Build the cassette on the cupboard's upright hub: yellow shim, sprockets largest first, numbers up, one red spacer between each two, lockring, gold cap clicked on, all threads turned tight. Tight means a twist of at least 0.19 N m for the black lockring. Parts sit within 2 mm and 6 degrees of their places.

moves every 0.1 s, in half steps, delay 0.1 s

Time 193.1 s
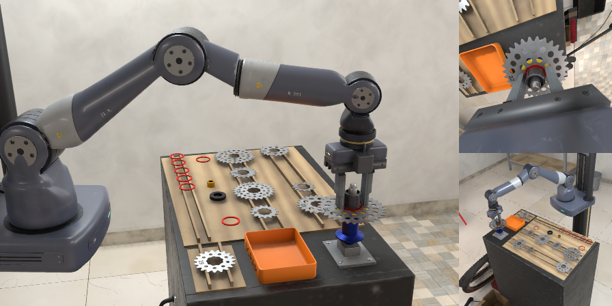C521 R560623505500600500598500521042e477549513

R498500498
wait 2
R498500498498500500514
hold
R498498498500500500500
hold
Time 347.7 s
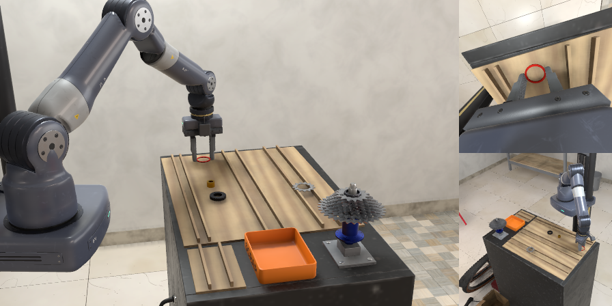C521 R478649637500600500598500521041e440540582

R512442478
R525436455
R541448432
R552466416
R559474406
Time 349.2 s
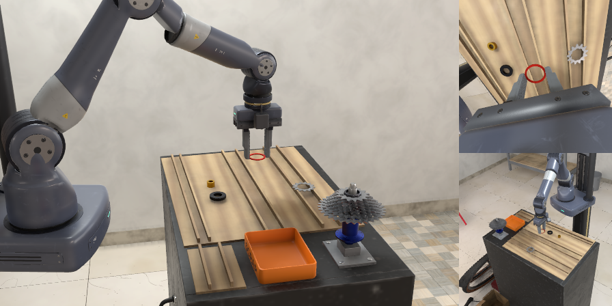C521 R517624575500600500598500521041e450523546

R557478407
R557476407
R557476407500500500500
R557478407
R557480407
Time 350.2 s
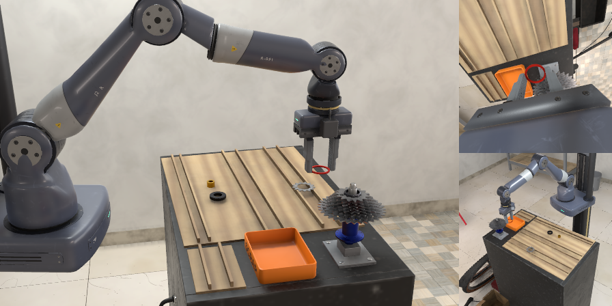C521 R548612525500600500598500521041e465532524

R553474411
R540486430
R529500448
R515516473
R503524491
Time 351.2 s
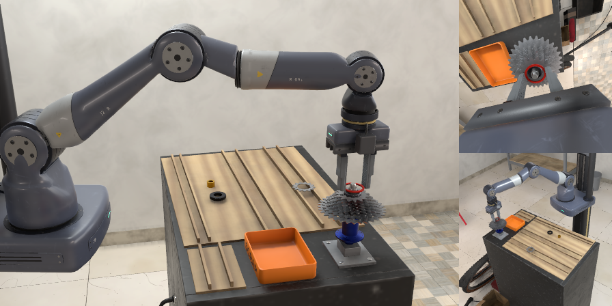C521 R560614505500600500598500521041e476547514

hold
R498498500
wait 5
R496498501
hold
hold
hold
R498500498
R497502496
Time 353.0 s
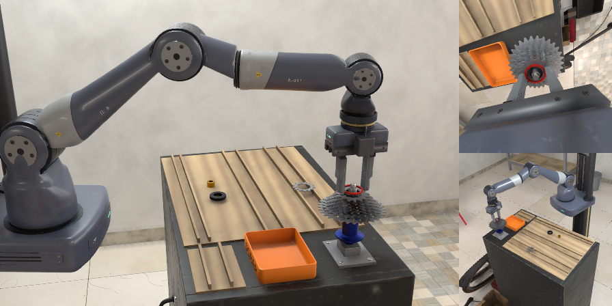C521 R559615505500600500598500521041e476547513

R498506498
R498506500
hold
hold
hold
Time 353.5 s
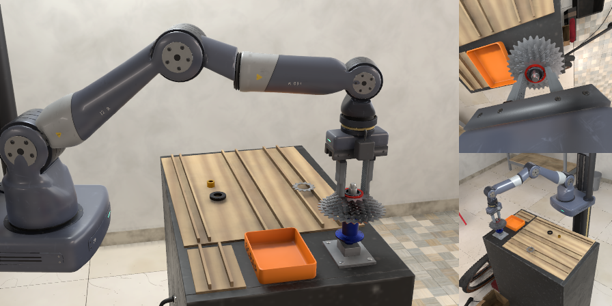C521 R559616505500600500598500521041e476547514

R498500498500500500515
hold
hold
R498498500
hold
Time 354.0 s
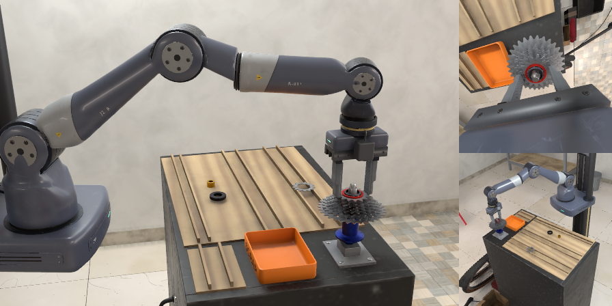C521 R559617505500600500598500521056e476547513

hold
R498480500
R497464505
R492458524
R486466549
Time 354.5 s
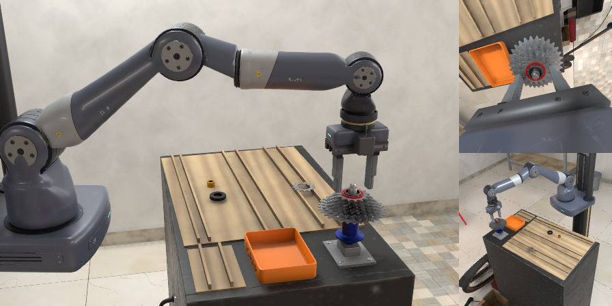C521 R559612506500600500598500521056e475545515

R481484578
R477502600
R474514606
R474518606502502500515
R474526606
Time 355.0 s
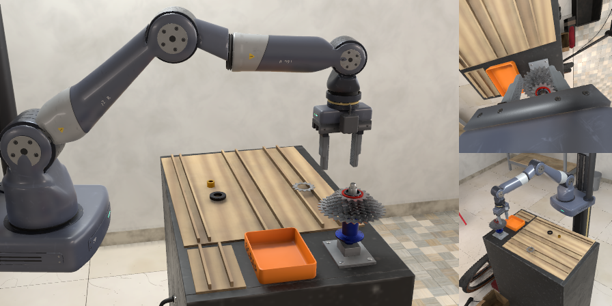C521 R555610527500600500598500521056e472540524

R475532602
R477540600
R477544598
R475548600
R477546598
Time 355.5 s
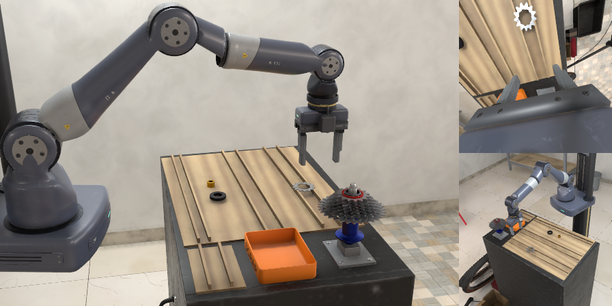C521 R549620556500600500598500520071e470540538

R476552594
R480554583
R484558560
R490556534
R494542513
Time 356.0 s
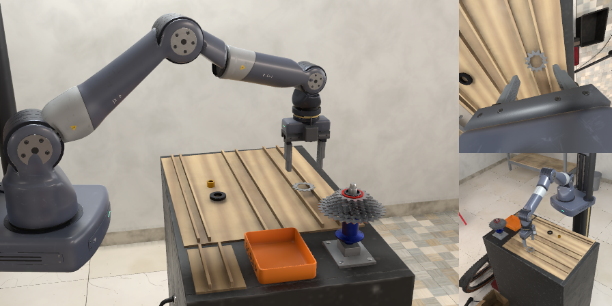C521 R545635579500600500598500520071e471547550

R496526503
R498514498
R498506498
hold
hold
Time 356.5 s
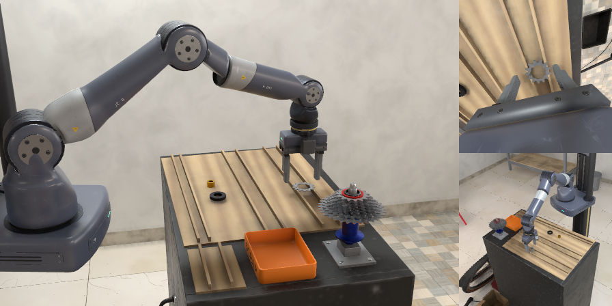C521 R544643581500600501598500520071e472551552

hold
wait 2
R503506493498502500500
R506514491
R506520491
R503516493
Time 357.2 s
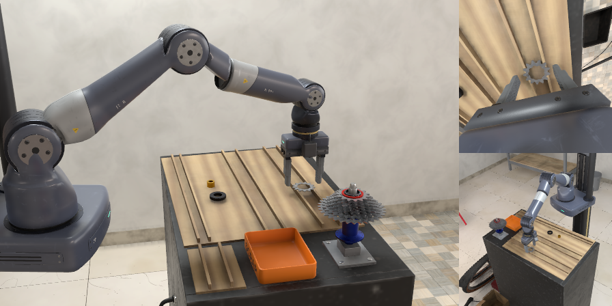C521 R546645580500600500598500520071e474554552

R499510496
hold
hold
R498498498500500500476
hold
hold
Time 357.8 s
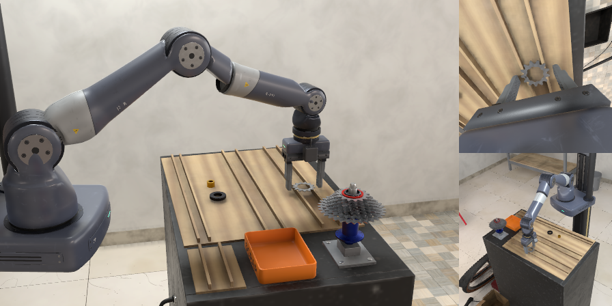C521 R546647580500600500598500520066e474554552

hold
hold
hold
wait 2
R498482498
R499462494
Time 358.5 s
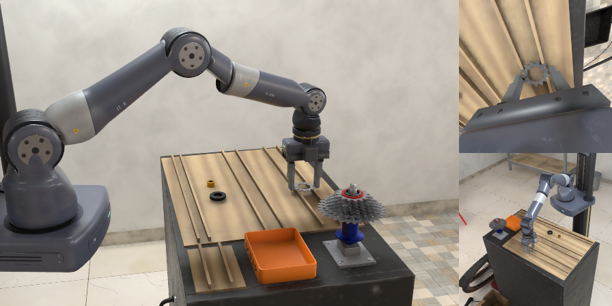C521 R546647580500600500598501520057e474554552

R502438479
R507426460
R510430433
R515442412500502500500
R517448402
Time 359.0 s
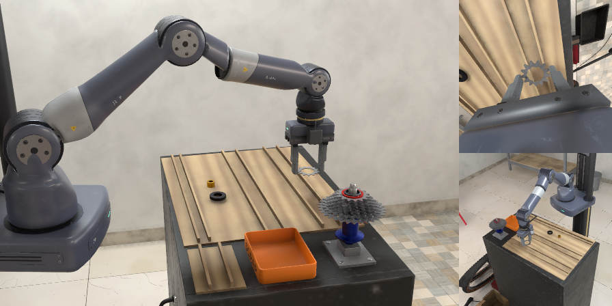C521 R548631569500600500598500519057e472545543

R517452403
R517454403500502500500
R519450399
R517454400
R516456398500500498500
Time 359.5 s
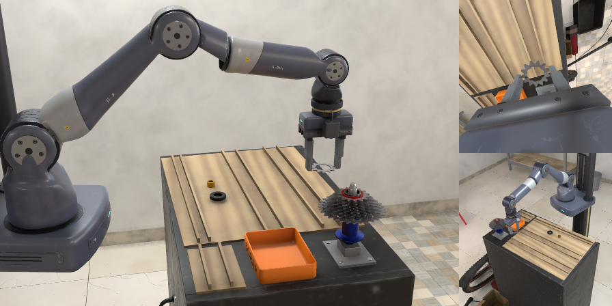C521 R552619545500600500598500518057e471541533

R518462397
R518466395
R518470395500502500500
R517474403
R513490423
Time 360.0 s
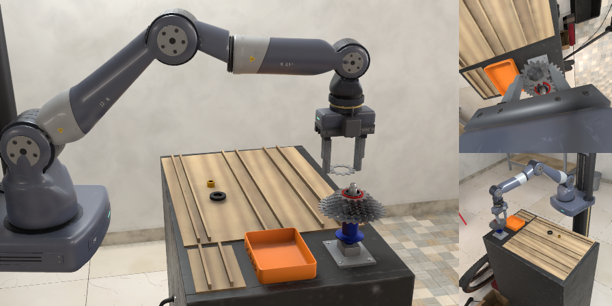C521 R557609515501600500599499517057e474543517

R507508448
R503520473
R500522490
R498518498
R498514500
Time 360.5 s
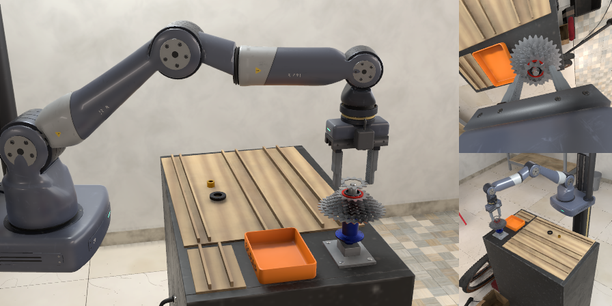C521 R559612505501600500599499517057e475546513

R498508500
R498504500
hold
hold
hold
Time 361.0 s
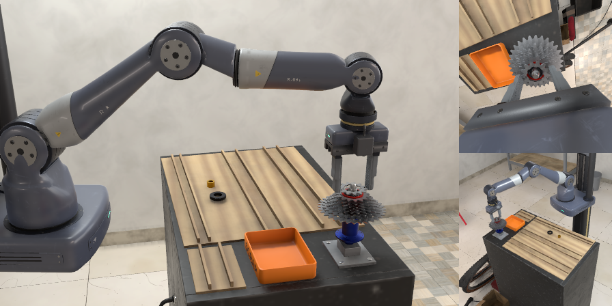C521 R559614505501600500599499517057e476546513

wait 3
R498502500500500502500
R498504502501500504500
hold
R498502500
R498506498
R498506498
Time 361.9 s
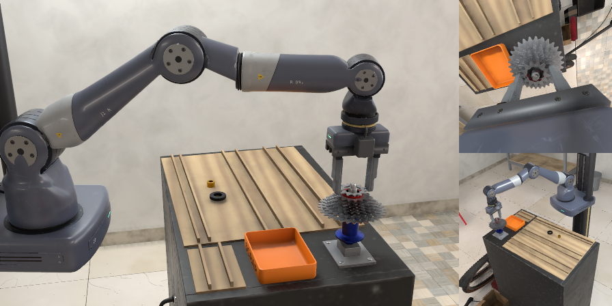C521 R559615505499600500599501517057e477548513

hold
hold
hold
R498500500500500500514
hold
hold
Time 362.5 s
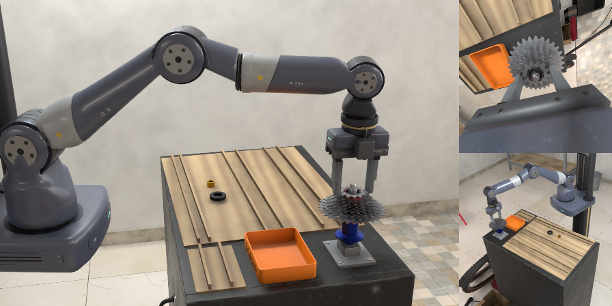C521 R559616505499600500599501517066e477548514

R498498498
hold
hold
R498482498
R494468503500500500484
R480464516
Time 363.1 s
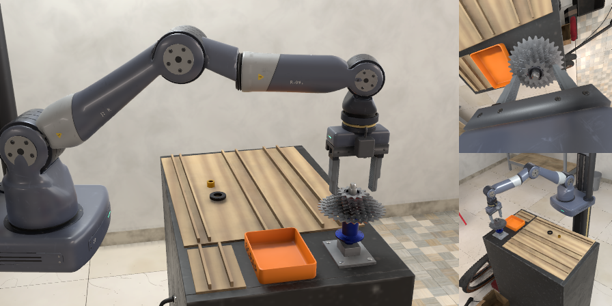C521 R559613506499600500599501517071e476547514

R465472531
R445492546
R430514561500498500500
R423524569
R423524569
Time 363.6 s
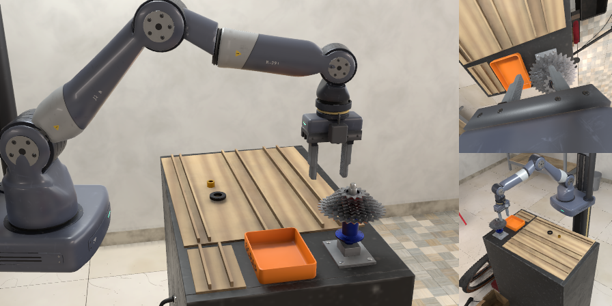C521 R545613519499600500598501518055e465531520

R421524569
R420524567500498500500
R420526567
R422526567
R422524567
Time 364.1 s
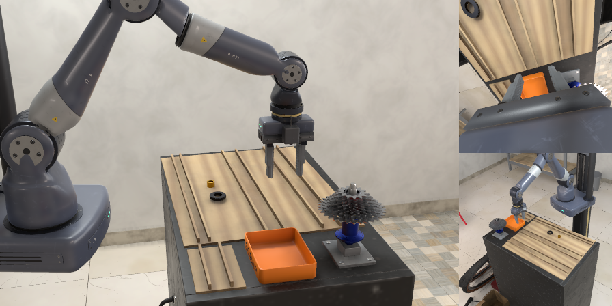C521 R526620536499600500598501519055e454522527

R423524569500498500500
R421526569
R421526569
R422524567502498500500
R422526567
